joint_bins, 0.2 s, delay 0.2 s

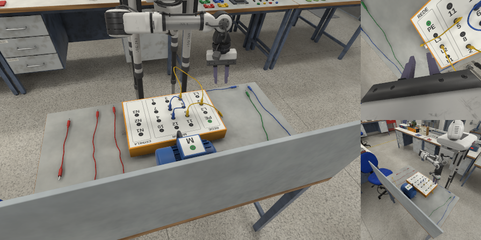R joints 50 108 -74 125 101 -84 101, 646 121 213, 24 8 -97, -37 -91 -17, 30. Torso joints 603. Base. Camera 1272 -268 746, -63 23 -74, 29 96 5

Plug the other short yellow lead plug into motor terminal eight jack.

115 132 121 125 128 131 178 69 128 128 128 128
